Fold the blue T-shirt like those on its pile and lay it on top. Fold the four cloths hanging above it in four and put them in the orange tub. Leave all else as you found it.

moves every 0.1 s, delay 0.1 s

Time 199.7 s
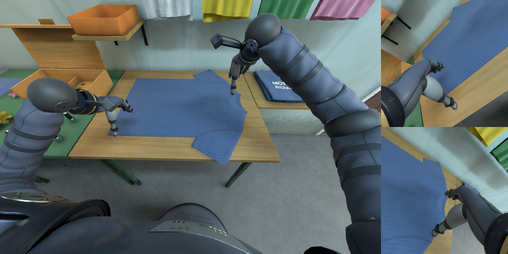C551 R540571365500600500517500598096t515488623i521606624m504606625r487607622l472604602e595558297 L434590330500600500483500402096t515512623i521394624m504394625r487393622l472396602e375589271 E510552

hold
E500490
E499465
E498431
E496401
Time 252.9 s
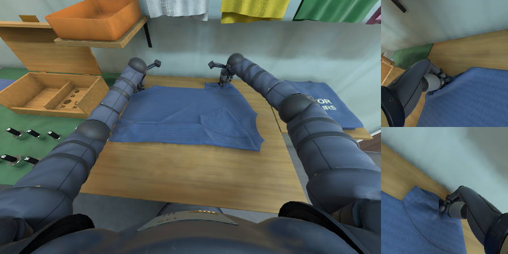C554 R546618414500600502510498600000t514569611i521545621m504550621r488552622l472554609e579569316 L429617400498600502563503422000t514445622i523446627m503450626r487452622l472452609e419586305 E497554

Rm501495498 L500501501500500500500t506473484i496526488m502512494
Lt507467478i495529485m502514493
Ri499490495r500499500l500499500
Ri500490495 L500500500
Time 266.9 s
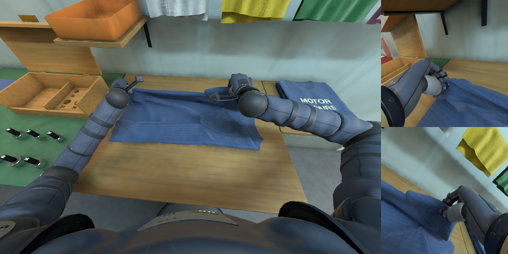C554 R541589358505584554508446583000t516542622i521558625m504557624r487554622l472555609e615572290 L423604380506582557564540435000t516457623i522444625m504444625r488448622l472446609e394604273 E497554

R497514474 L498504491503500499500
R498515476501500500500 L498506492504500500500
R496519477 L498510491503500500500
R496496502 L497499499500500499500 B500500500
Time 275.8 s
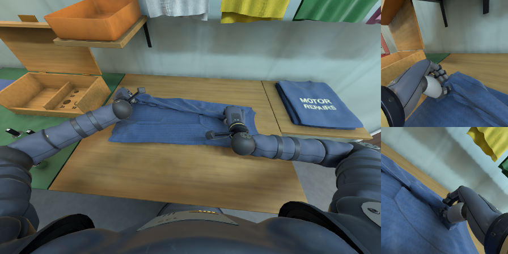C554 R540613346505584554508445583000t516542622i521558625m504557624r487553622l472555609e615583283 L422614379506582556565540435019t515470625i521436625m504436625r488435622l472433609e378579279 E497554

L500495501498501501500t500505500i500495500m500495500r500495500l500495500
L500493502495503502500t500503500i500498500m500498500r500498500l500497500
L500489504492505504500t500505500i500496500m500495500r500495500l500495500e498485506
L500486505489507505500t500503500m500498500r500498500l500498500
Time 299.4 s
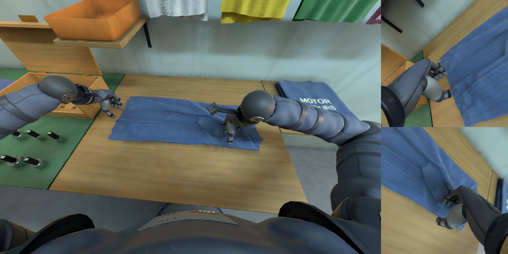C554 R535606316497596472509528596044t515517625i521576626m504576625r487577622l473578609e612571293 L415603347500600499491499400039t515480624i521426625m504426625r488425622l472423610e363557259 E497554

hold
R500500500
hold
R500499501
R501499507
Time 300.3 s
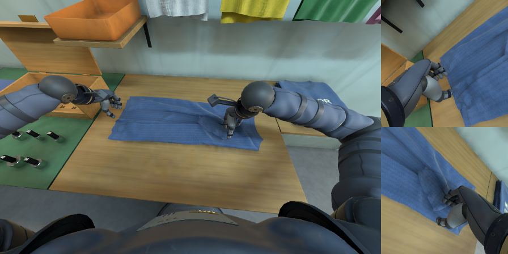C554 R536604323497596472509528596044t515517625i521576626m504576625r487577622l473578609e612569294 L415603347500600500491500400039t515480624i521426625m504426625r488425622l472423610e363557259 E497554

R503499533
R503499533
R503500532
R503501532
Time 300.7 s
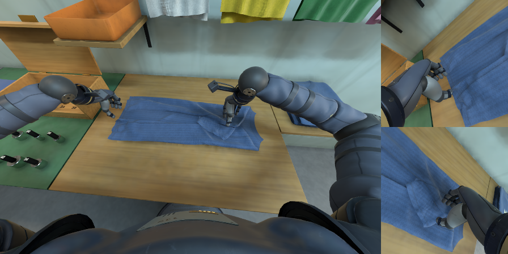C554 R537604337498596472509528595044t515517625i521576626m504576625r487577622l473578609e610568297 L415603347500600500491499400039t515480624i521426625m504426625r488425622l472423610e363557259 E497554

R503503532
R503506532e493498507
R503510530
R502514523
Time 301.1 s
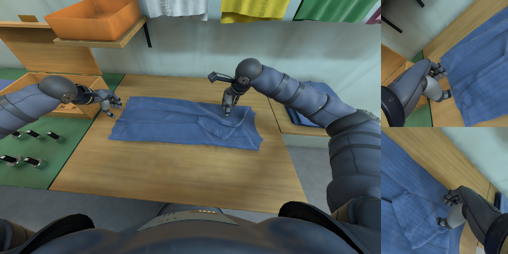C554 R539606351497596472509529595044t515517625i521576626m504576625r487577622l473578609e607568300 L415603347500600500491500400039t515480624i521426625m504426625r488425622l472423610e363557259 E497554

R501518514
R501516507
R501512502
R500506500
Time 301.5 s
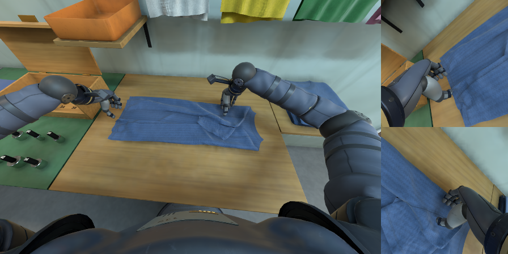C554 R539613357498596472509528595044t515517625i521576626m504576625r487577622l473578609e604570301 L415603347500600499491499400039t515480624i521426625m504426625r488425622l472423610e363557259 E497554

R500502500
hold
hold
R500500502
R501500506
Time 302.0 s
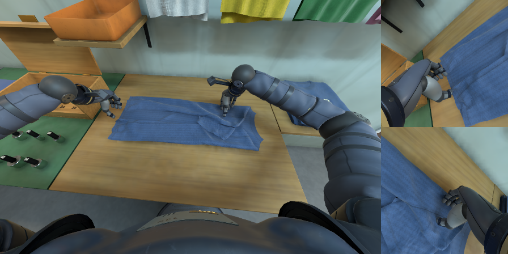C554 R539614357497596472509528596044t515517625i521576625m504576625r487577622l473578609e604571301 L415603347500600499491499400039t515480624i521426625m504426625r488425622l472423610e363557259 E497554

R501500510
R501501512
R501500513
R502500513
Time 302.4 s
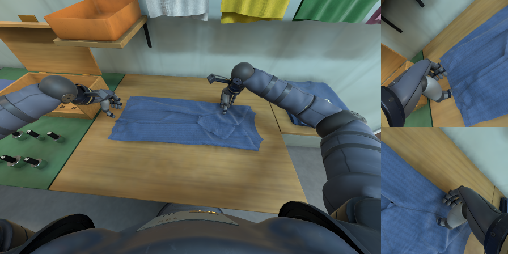C554 R540614361497596472509528596043t515517625i521576625m504576625r487577622l473578609e603571302 L415603347500600499491499400039t515480624i521426625m504426625r488425622l472423610e363557259 E497554

R501499512
R501498511
R501494508
R500490504
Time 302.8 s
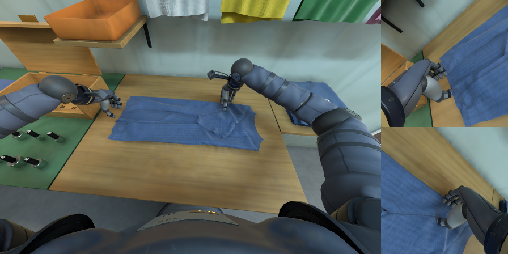C554 R540613367497596472509528596043t515517625i521576625m504576625r487577622l473578609e601571304 L415603347500600500491499400039t515480624i521426625m504426625r488425622l472423610e363557259 E497554

R500487501
R500487500
R500488500
R500490500
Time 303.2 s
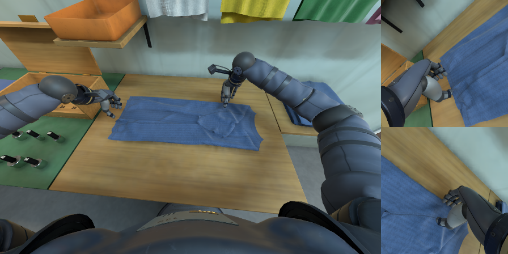C554 R540608367497596472509528596044t515517625i521576626m504576625r487577622l473578609e600569305 L415603347500600499491499400039t515480624i521426625m504426625r488425622l472423610e363557259 E497554

R500492500
R500494500
hold
hold
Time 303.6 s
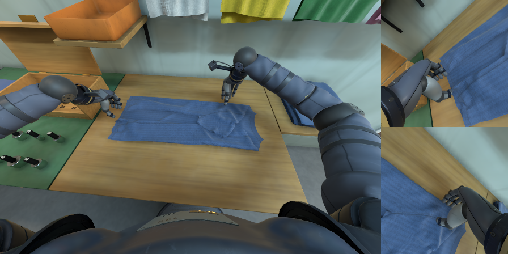C554 R540605367498596472509528596044t515517625i521576626m504576625r487577622l473578609e600567306 L415603347500600499491499400039t515480624i521426625m504426625r488425622l472423610e363557259 E497554

hold
L501500500
R499500500 L502500500501501500500 B500500502
R497500500 L502500501 B500500504
R496500501 L502500502 B500500507
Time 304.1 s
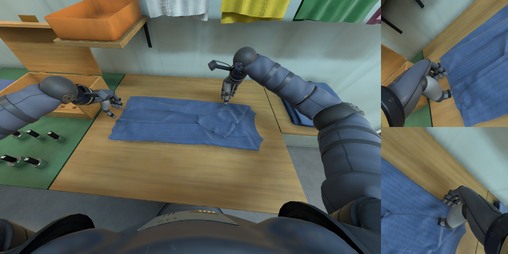C554 R540605367497596472509528596044t515517625i521576626m504576625r487577622l473578609e600567305 L415603347500600500490500401039t515480624i521426625m504426625r488425622l472423610e363557259 E497554

R495500501500499500500 L503500502e501497504 B500500509
R495500501 L504500503500501500500 B500500511
R496500501500499500500 L507499504500502500500 B500500512
R497500501 L509500505500502500500 B500500513
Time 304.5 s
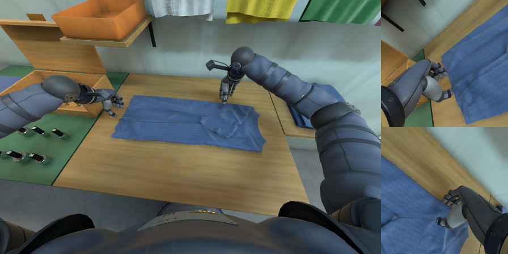C554 R538605368498596472508528596044t515517625i521576626m504576625r487577622l473578609e599567306 L417603348500600500489500401039t515480624i521426625m504426625r488425622l472423610e364556261 E497554

R496500501500499500500 L510500507500502500500 B500500515
R496500501 L512500508500503500500 B500500517
R495500501500499500500 L513499508500503500500 B500500519
R496499501e498497502 L515499508500503500500 B500500520
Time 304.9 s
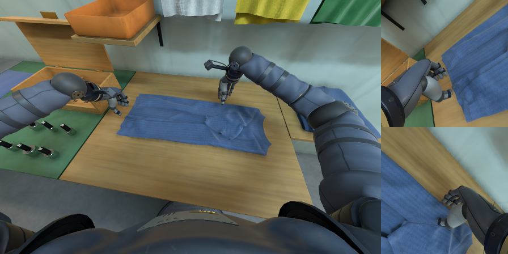C554 R536605368498596472507528596044t515517625i521576626m504576625r487577622l473578609e597567308 L422603352500600500484500401039t515480624i521426625m504426625r488425622l472423610e366558266 E497554

R497499501e500496501 L516500509500503500500 B500500521
R498500501 L518500509500504500500 B500500521
R498500500500499500500 L519500509500504500500 B500500522
R498500500 L520500510500504500500 B500500523
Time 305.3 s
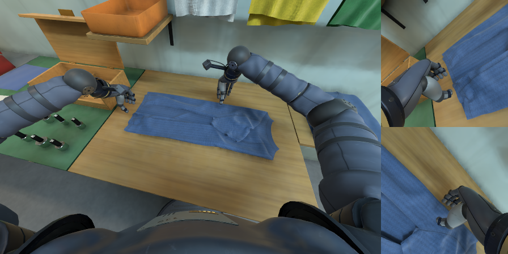C554 R535605369498596472506528596044t515517625i521576626m504576625r487577622l473578609e596566308 L430603356500600500479500402039t515480624i521426625m504426625r488425622l472423610e369559273 E497554

R498500500 L520500510500504500500 B500500524
R498500501 L521500510500505499500 B500500524
L522500510500505499500 B500500524
R499499500 L523499509500505500500 B500500524
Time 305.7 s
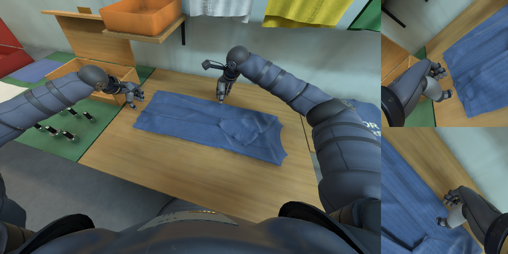C554 R534605369499596472505528596044t515517625i521576626m504576625r487577622l473578609e596566308 L438603360500600499473500404039t515480624i521426625m504426625r488425622l472423610e373560280 E497554

L523499509501504500500 B500500524
L524500509501504500500e513498517 B500500524
L523500508500505500500e514498517 B500500523
R501500499 L523499507500505500500 B500500522
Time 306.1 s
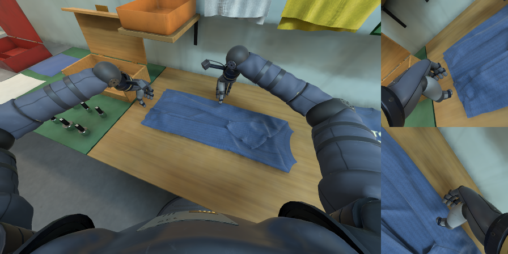C554 R534605369499596472505528596044t515517625i521576626m504576625r487577622l473578609e596566308 L448603364500600500467500406039t515480624i521426625m504426625r488425622l472423610e379561288 E497554

R503501499 L523500507500504500500 B500500521
L522500507500504500500 B500500520
R502500500 L521500506500504500500 B500500519
R503499499500501500500 L520500505501504500500 B500500517
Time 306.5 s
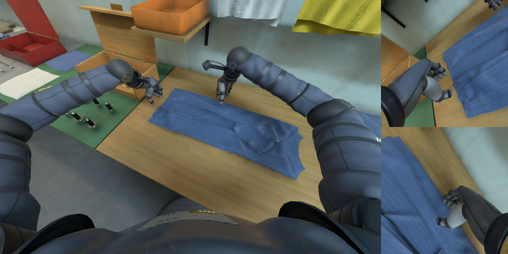C554 R535605369499596472505528596044t515517625i521576626m504576625r487577622l473578609e596567308 L459603367500600499460499408039t515480624i521426625m504426625r488425622l472423610e386562294 E497554

R504499499 L519500505501504500500 B500500516
R504500499 L518499504500504500500 B500500514
R503500499 L517499503500503500500 B500500513
R504500499500501500500 L515500503500503500500 B500500511
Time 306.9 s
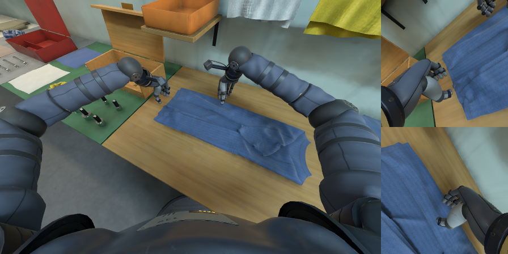C554 R536605368498596472506528596044t515517625i521576626m504576625r487577622l473578609e597567307 L466603369500600500455500411039t515480624i521426625m504426625r488425622l472423610e391562298 E497554

R504500498 L513500502 B500500509
R505500498500501500500 L511500502500502500500 B500500506
R505500499 L510500502500502500500 B500500505
R505500499500501500500 L508500501500502500500
